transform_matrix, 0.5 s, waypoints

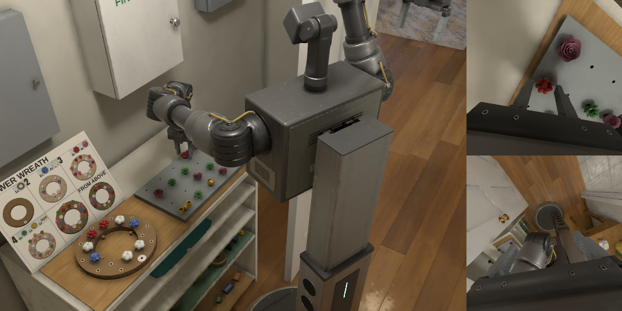R 29 -373 1486, 2 11 -99, -100 -7 -3, 110. L 618 146 898, 0 0 -100, -77 -64 0, 43. Base. Camera -736 764 2031, 67 -42 -62, -55 -83 -3
right matrix: 0.070 -0.997 0.019 0.029 -0.992 -0.068 0.107 -0.373 -0.106 -0.026 -0.994 1.486; gripper: 0.110
left matrix: 0.639 -0.770 -0.002 0.618 -0.770 -0.639 -0.001 0.146 -0.001 0.002 -1.000 0.898; gripper: 0.043
base: 0.000 0.000 0.000

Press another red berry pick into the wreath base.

right matrix: 0.070 -0.997 0.018 0.030 -0.992 -0.068 0.107 -0.372 -0.105 -0.026 -0.994 1.486
left matrix: 0.639 -0.769 0.000 0.618 -0.769 -0.639 -0.001 0.146 0.001 0.001 -1.000 0.886
